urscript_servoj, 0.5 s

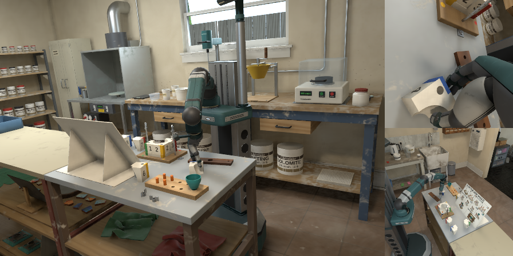R joints -46 65 51 89 156, 476 425 860, -6 29 -96, -41 -88 -24, 43, tips 15 18 124, 24 76 126, 7 76 126. Torso joints 612. Base. Camera 1182 1421 1346, -55 -79 -26, -81 59 -8
servoj([-0.7964, 1.1282, 0.8853, 1.5597, 2.7293])
rq_move(141)
set_thumb([0.015, 0.018, 0.124])
set_index([0.024, 0.076, 0.126])
set_middle([0.007, 0.076, 0.126])
set_torso([0.612])
set_base([0.000, 0.000, 0.0000])

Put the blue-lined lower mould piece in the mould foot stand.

servoj([-0.7975, 1.1301, 0.8820, 1.5610, 2.7305])
rq_move(182)
set_thumb([0.015, 0.026, 0.124])
set_index([0.024, 0.070, 0.126])
set_middle([0.007, 0.065, 0.126])
set_base([0.000, 0.000, 0.0001])
